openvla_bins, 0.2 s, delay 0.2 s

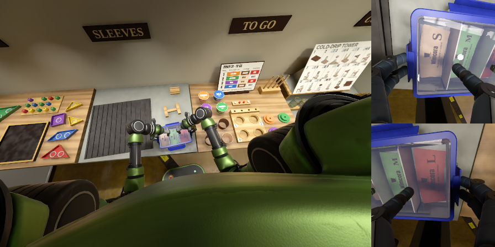R -1 55 858, -13 44 89, 97 -15 21, 71, tips 0 -41 146, 12 47 147, -12 47 147. L -158 87 843, 13 37 92, 97 -26 -4, 70, tips 0 40 146, 12 -46 147, -12 -47 147. Base. Camera 866, 0 -42 -91

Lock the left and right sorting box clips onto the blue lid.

128 128 128 128 128 128 118 128 128 128 128 125 127 128 125 127 129 128 128 128 129 129 125 128 127 128 128 131 127 128 131 127 128 128 128
